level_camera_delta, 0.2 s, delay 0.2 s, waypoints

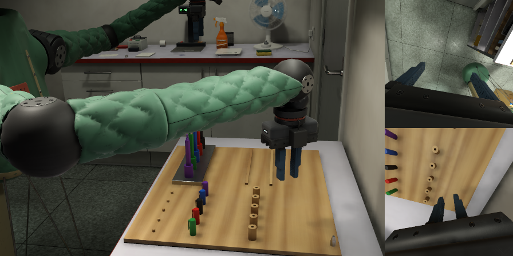R 193 421 864, -1 100 0, 94 0 33, 23. L 17 238 1812, 0 100 0, -18 0 -98, 110. Base. Camera 555, -1 34 94, 100 4 0

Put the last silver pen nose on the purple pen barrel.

R550520440500415499500 L501497500500500500500 B500500500
